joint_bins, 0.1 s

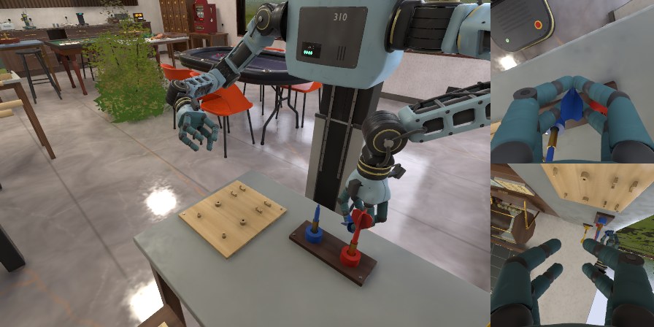R joints 8 46 -18 104 -73 57 2, 469 -128 166, 25 90 -36, -94 14 -30, 25, tips 19 -21 131, 19 21 131, -19 21 131, -19 -21 131. L joints 90 71 -121 125 71 -65 -55, 347 273 60, -1 0 -100, 39 92 0, 0, tips 19 6 129, 19 -5 128, -19 -11 130, -19 10 130. Torso joints 745. Base. Camera 828 403 487, -59 -61 -53, -71 70 -2

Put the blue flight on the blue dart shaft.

128 128 128 128 128 128 128 57 128 128 128 128 128 128 128 128 128 128 128 128 131 131 131 131 131 123 127 0 128 130 129 128 126 129 128 125 129 128 130 129 128 128 128 128
